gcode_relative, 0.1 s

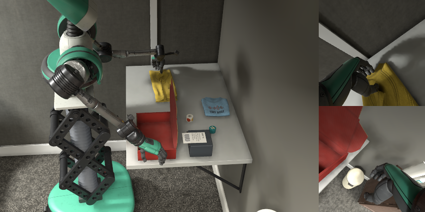R 286 -458 159, 0 0 -100, 100 -10 0, 50, tips 15 14 125, 21 79 125, 4 79 125, -13 80 121, -28 82 109. L 497 443 31, 0 0 -100, -8 -100 0, 35, tips 15 -22 124, 21 -72 126, 4 -72 125, -12 -72 121, -28 -74 109. Base. Camera 87 -1654 1381, 15 78 -61, 98 -19 0

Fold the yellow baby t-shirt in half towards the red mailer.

T1 G91 G1 X0.0 Y0.0 Z0.0 A0.0 B0.0 C0.0 S50.3
T2 G91 G1 X0.0 Y0.0 Z-1.5 A0.0 B0.0 C0.0 S35.1
